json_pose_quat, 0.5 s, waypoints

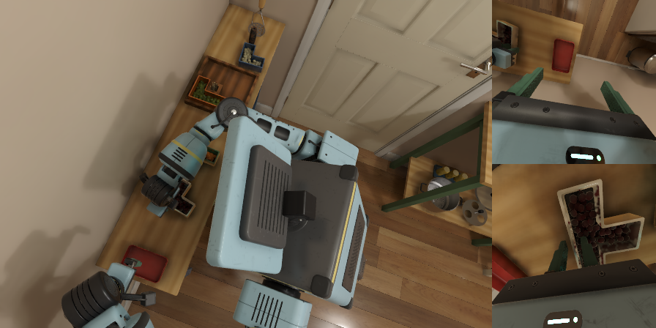R 509 60 35, 0 1 -100, -18 -98 -1, 26. L 469 313 274, 0 0 -100, 0 100 0, 110. Base. Camera 297 182 1063, 1 -34 -94, -93 -34 12
{"right": {"position": [0.509, 0.060, 0.035], "rotation": [0.004, -0.996, 0.091, -0.001], "gripper": 0.026}, "left": {"position": [0.469, 0.313, 0.274], "rotation": [0.000, 0.000, 1.000, 0.000], "gripper": 0.110}, "base": [0.000, 0.000, 0.000]}

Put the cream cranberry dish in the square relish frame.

{"right": {"gripper": 0.000}}
